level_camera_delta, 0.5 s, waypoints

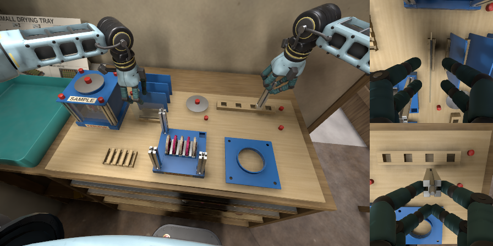R 302 396 438, 2 99 14, 99 -1 -11, 15, tips 19 -15 130, 19 17 130, -19 5 127, -19 -5 127. L -169 428 427, 1 100 6, 10 -6 99, 27, tips 19 22 131, 19 -22 131, -19 -22 131, -19 22 131. Base. Head 7 54. Camera 1456, 0 81 59, 100 0 0

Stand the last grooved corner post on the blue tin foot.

R307497407500501501486t500517493i500472486m500484490r500516491 L500500500500500500501t500500500i500500500m500500500r500500500 B500500500
